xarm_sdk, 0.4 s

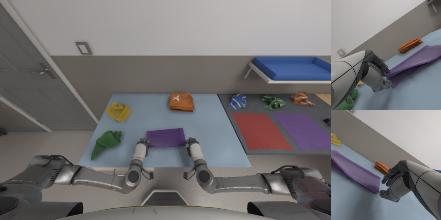R 437 -146 812, 59 10 -80, 80 4 59, 20, tips 16 32 134, 25 68 136, 6 69 135, -11 69 131. L 436 114 811, 59 -10 -80, -80 4 -59, 21, tips 15 -32 134, 25 -69 136, 6 -68 136, -12 -70 131. Base. Head 0 48. Camera 132 0 1499, 67 0 -74, 0 -100 0
right.set_servo_cartesian([437.2, -146.4, 811.5, 143.4, -3.3, 95.3])
right.set_gripper_position(164)
right.move_thumb(15.6, 32.3, 134.0)
right.move_index(24.7, 68.3, 135.6)
right.move_middle(6.2, 68.7, 135.2)
right.move_ring(-11.4, 69.0, 131.2)
left.set_servo_cartesian([436.4, 114.5, 810.6, -143.5, -3.4, -95.3])
left.set_gripper_position(171)
left.move_thumb(15.4, -31.6, 134.4)
left.move_index(24.6, -68.7, 135.8)
left.move_middle(6.2, -68.4, 135.7)
left.move_ring(-11.7, -69.6, 130.9)
base.move(0.0, 0.0, 0.0)
head.move(-0.1, 48.0)

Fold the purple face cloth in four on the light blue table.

right.set_servo_cartesian([435.8, -146.7, 813.2, 143.7, -3.2, 95.3])
right.set_gripper_position(167)
right.move_thumb(15.4, 32.1, 134.0)
right.move_index(24.6, 68.9, 135.6)
right.move_middle(6.3, 69.1, 135.2)
right.move_ring(-11.4, 69.1, 131.2)
left.set_servo_cartesian([435.7, 114.4, 813.0, -143.8, -3.5, -95.3])
left.set_gripper_position(170)
left.move_thumb(15.5, -32.8, 134.1)
left.move_index(25.1, -69.0, 135.5)
left.move_middle(6.8, -74.4, 134.8)
left.move_ring(-11.7, -75.2, 130.9)
base.move(0.2, -0.1, 0.0)
